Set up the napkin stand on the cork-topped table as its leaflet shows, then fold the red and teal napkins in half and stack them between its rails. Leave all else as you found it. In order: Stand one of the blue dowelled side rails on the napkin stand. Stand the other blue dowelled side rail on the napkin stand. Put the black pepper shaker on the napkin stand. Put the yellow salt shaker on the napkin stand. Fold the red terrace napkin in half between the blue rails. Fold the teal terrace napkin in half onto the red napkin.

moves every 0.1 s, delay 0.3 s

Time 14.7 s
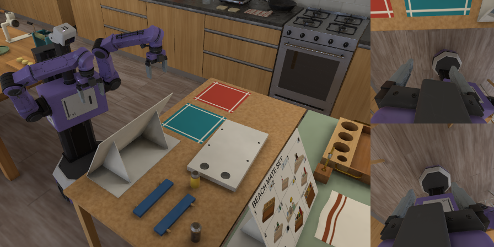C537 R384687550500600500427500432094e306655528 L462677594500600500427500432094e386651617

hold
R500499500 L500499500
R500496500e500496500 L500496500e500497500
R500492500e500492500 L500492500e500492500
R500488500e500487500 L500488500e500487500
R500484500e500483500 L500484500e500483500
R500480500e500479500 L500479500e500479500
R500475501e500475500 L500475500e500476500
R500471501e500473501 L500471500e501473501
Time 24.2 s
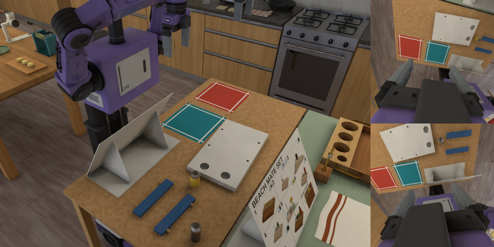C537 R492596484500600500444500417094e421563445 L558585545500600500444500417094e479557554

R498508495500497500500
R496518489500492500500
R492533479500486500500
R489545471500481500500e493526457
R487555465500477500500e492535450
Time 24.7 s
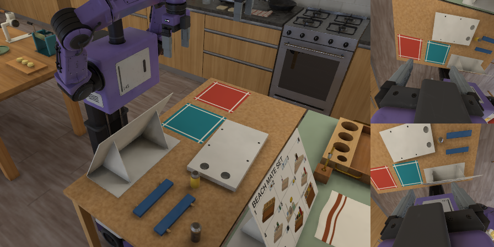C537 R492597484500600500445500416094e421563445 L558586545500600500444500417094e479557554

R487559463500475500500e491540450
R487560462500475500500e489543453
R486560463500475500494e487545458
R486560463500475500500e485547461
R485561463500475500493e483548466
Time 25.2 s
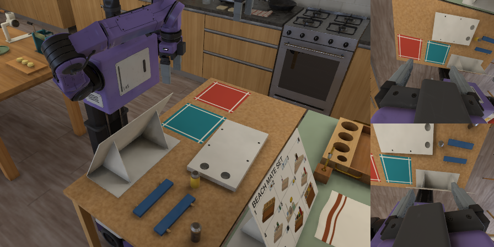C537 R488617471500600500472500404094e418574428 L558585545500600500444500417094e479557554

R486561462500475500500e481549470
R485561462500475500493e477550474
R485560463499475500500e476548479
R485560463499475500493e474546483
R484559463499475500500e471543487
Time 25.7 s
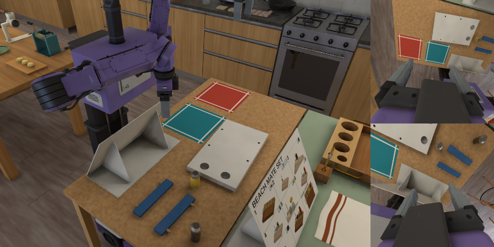C537 R482642456500600501508501400074e412593412 L558585545500600500444500417094e479557554

R483559463499475500493e470541491
R481559463500476500500
R480559462500476500496
R479559462500476500500
R478558462499476500500
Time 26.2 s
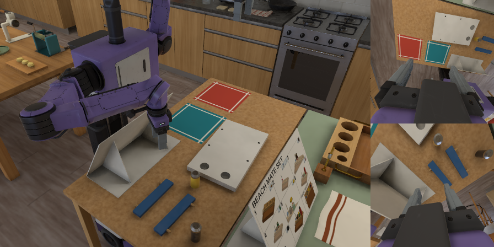C537 R476667440500600500542500409060e401612404 L558585545500600500444500417094e479557554

R478557463499477500500
R479554465499479500500
R483544471499483500500
R487532479499487500500
R493518487500492499500
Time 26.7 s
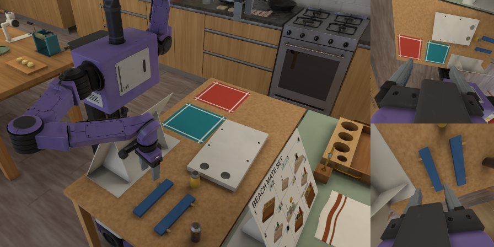C537 R467691425500600501570501429056e388624404 L558585545500600500444500417094e479557554

R496510493
R498504497500498500500
hold
hold
hold
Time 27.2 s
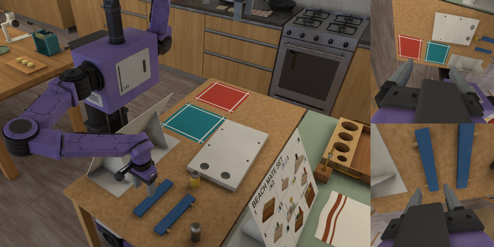C537 R463702417500600501580500440056e382627406 L558585545500600500444500417094e479557554

R501508501
R500517501
R500531502e505510499
R499539501e507512499
R499543502499501499500e509516500
R500541501
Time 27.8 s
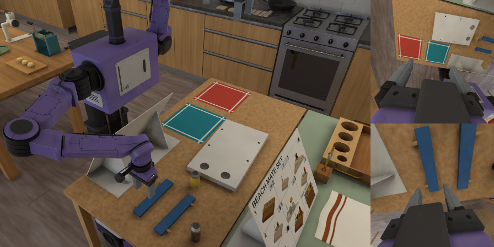C537 R463704417500600500580500440056e383628405 L558585545500600500444500417094e479557554

R500535501
R500528500
R500518500500500500500
hold
hold
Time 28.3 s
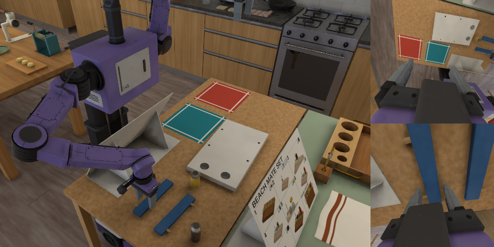C537 R463720418500600500580500440056e386633405 L558585545500600500444500417094e479557554

R500501500500500500460
R500501500500500500460
R500501500500500500460
R499501500500500500490
R499501500500500500490
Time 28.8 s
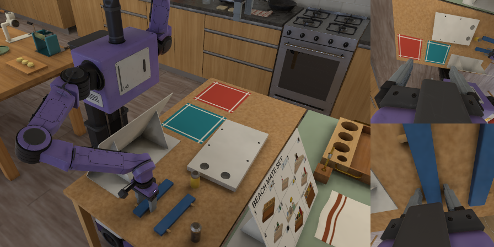C537 R463725418500600500580500440054e388634405 L558585545500600500444500417094e479557554

R499501500500500500490
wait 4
R500492500
R500482500
R501467500
R502457502499499499500 L499502499499501500500
R509451508498497498500 L499509494498503502500
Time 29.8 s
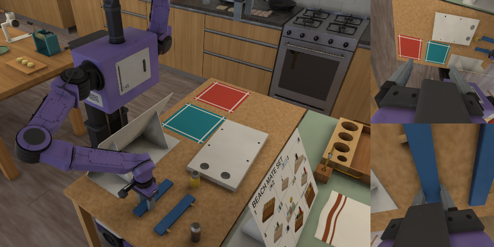C537 R463724418500600500580500440039e388634405 L558586545500600500444500417094e479557554

R519451515497495496500 L498519487496506503500
R532458524495492493500 L497532477493510506500
R543466532494489490500e528499496 L496542470491514508492
R550473539493487488500 L495549465489516510500
R554476541493486487500 L494552463489517511490e512506492
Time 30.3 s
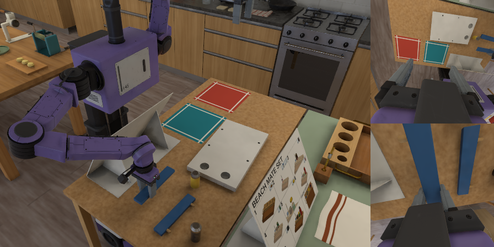C537 R466706421503600497582496443039e385629405 L557589542498600497441497420094e479557554

R555477542493486486500 L493553463489518511500e516507490
R554477542494486485500 L493552463490518511490e520509489
R554477543494485485500 L493552463490518512500e525510490
R554477544495485485500 L493552463491517513490e529513491
R555477544496485485500 L492552464492517513500e533516490
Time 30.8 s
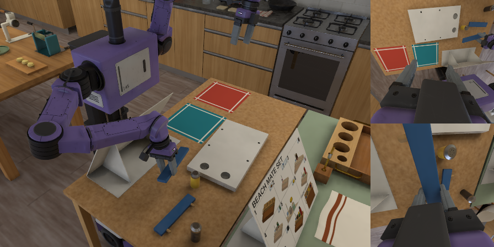C537 R487695436521597490589477460039e400629403 L555609528482597485426476437066e482559551

R555477544496486484500 L493552465492517514490e536520488
R555476544497486484500 L493551465493517514500
R554476544497486484500e542501515 L493551465494517514494
R554476544498485484500e540504517 L492551465495517514500
R554476545499485484500e536506517 L493551466495517514500
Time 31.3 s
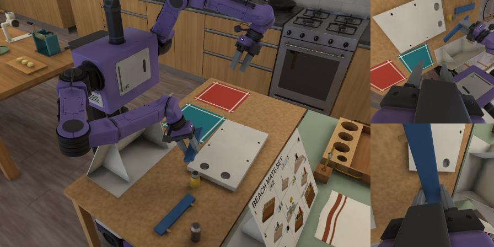C537 R509686454543590490588456481039e419628406 L552631513459589481419455461046e494564547

R553476544500485484500e534507519 L493550468496517515500
R550477542500487484500e531507519 L494548470496516514500
R540482534500489487500 L494539475498513511500
R529486525500492490500 L496528482498509508500
R517491514 L497516489499505504500
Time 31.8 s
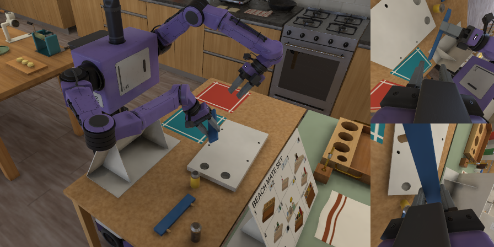C537 R531676473562578499578438499039e436629413 L550652499438577489424437485040e511579541

R509495507500497497500 L498508494499503502500
L498503498500501501500
hold
R500500500
L500500500
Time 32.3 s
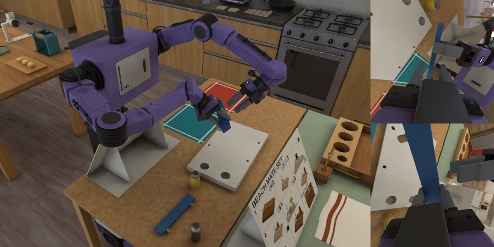C537 R541671481570571505571430506039e444630419 L548661492430571495429430495040e520593537

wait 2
L494506501499500500500
L488513501
L480520501
R500499500501500499500 L476524499
L476523499
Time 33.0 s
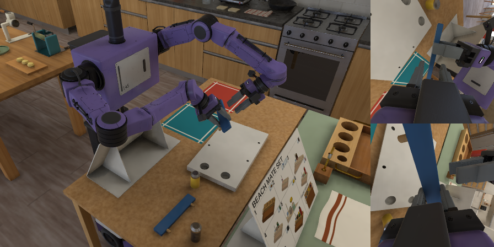C537 R541671482570571505571430506039e444630419 L548662492429571495430429495040e520594537

L479521499e486498488
R499500500500500500500 L486514500
hold
hold
L500500500500500500460
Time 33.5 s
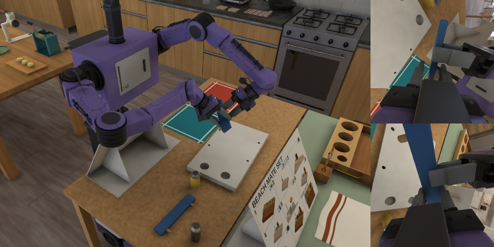C537 R541671481571570506570429506039e443631419 L539671492429570494430429495040e515591533

hold
hold
hold
hold
hold
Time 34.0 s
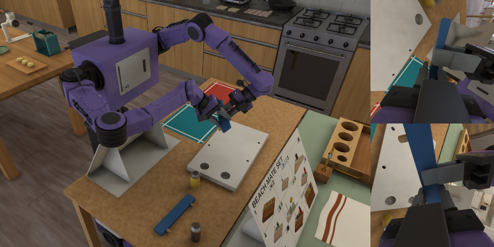C537 R541672481571571505570429506039e444631419 L537673492429570494430429495018e514591532

R500499501500501500521
hold
L500500500500499500500
hold
R496496499
R489490499
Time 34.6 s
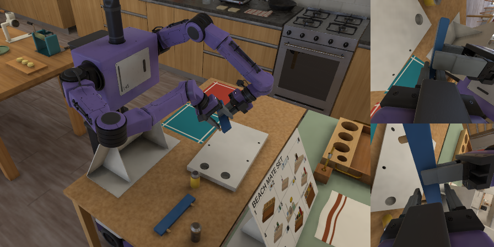C537 R541671482571571506570429505060e444631419 L538673492429570494430429495018e514591532

R480481498
R471473497e482487487
R464475487499502503500e476486484
R460487473499506507500e470487481
R460504457500511512500e466490481
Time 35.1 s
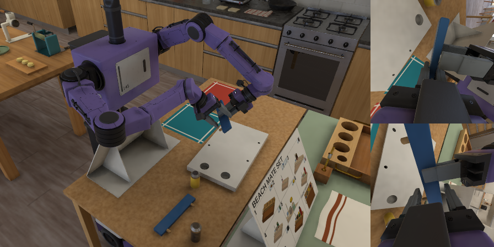C537 R539669481571571505570429505060e442629417 L538673492429570493430429495018e514591532

R462519446500514515500e464495482
R464527440501516516500e464499484
R465531438501516517500e465501486
R465532439502516517500e465502488
R465532439503516517500e468501491
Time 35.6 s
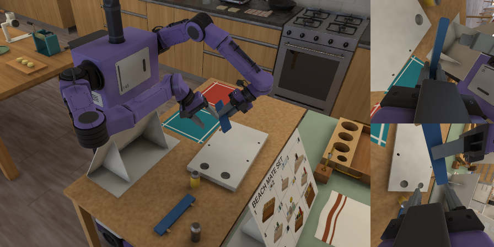C537 R523665470564577499577436498060e430624410 L537673492429570493430429495018e514591532

R465532439504516517497e467503492
R466532439505516517500e470505494
R465532440506516517500
R466531441506516516500
R466531441506516516500
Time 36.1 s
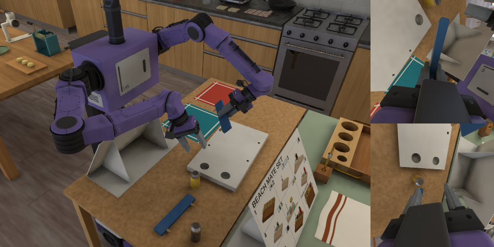C537 R510678444543590489587456478057e415625405 L537673492429570493430429495018e514591532

R466531442507516515500e483506499
R466530443508516515500e484506499
R466529444508516514500e489509500
R471525451507514512500
R477519462506511509500
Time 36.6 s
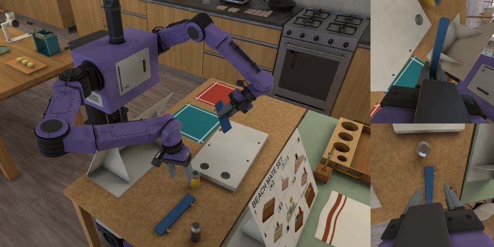C537 R496691420519598491587479455057e405627404 L537673492429570493430429495018e514591532

R485513476504507506500
R491507487
R496503494501502502500
hold
hold
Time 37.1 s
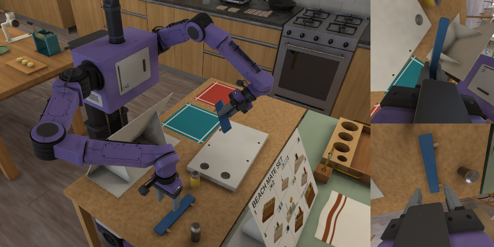C537 R485701401502600499579498439057e402629404 L537673492429570494430429495018e514591532

hold
R500508500
R501517500
R501531499
R501539499
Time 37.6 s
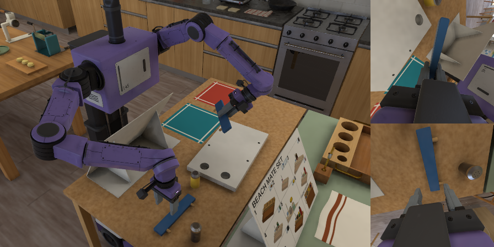C537 R484702399500600500578500437057e402629404 L537673492429570494430429495018e514591532

R500543499
R500541499e508516502
R500535500e506517503
R500528500499500499500
R500517500
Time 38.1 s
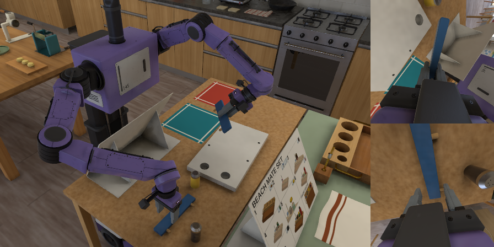C537 R484715399500600500578501437057e405633404 L538673492429570494430429495018e514591532

hold
hold
R500500500500500500460
R500500500500500500460
R500500500500500500460
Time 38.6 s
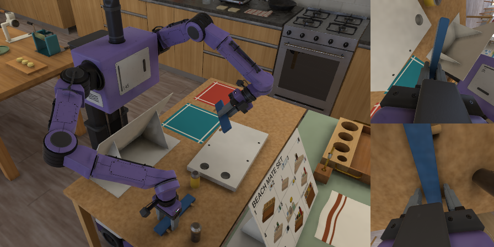C537 R484724399500600500578500437057e406638405 L538673492429570494430429495018e514591532

hold
hold
R500500500500500500490
R500500500500500500490
R500500500500500500490
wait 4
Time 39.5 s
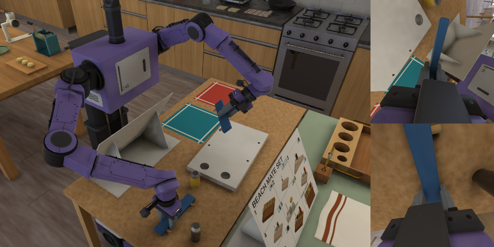C537 R484724399500600500578500437039e407638405 L537673492429570494430429495018e514591532

R500491500
R500480500
R500466500
R499457501 L499501502500501498500
R500454501 L499506508500506492500e491493498
R500457501 L499513515500512485500e484485498
R500470501 L499520522499518478500e476477499
L499524527498522472500e471470501
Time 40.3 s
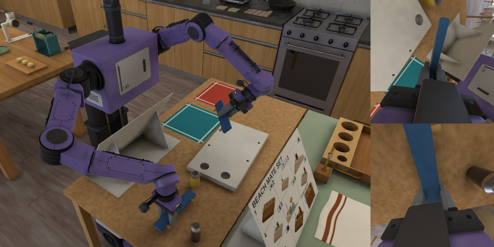C537 R484716399501600499578499437039e404634404 L538673492429571494430429495018e514591532

L500526530497524469500e469466505
L501526531495526468500e470465511
L501526530492526468500e476466518
L501527528490526470500e484470524
L501532523490522474500e495480521
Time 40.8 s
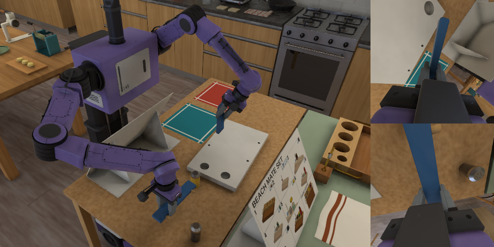C537 R484704399500600500578500437039e403630404 L537681500453588506413453515018e505582532

L500538517491518479500
L500543510493511487500
L500543505496506493500
L500537501
L500530501
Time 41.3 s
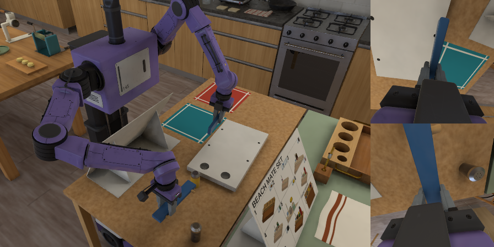C537 R484704399500600500578499437039e403630404 L537694511494600504413493548018e500572539

L500519500
L499511500
hold
hold
hold
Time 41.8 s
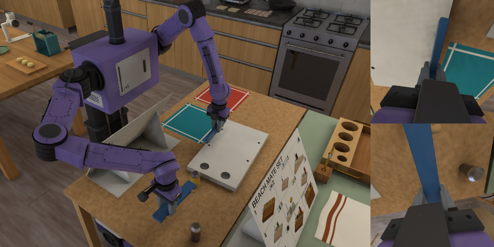C537 R484704399500600500578500437039e402630404 L537708512500600501415500553018e506579535

L500500501
hold
hold
hold
L500500500
L500502500
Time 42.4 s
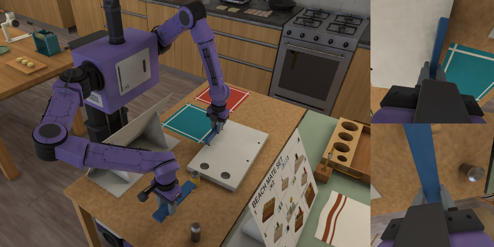C537 R484704399500600500578500437039e403630404 L537710512500600500415500553018e506580535

L500504500
L500506500
L500507500
L500507500
L500507500
L500507500
L500507500
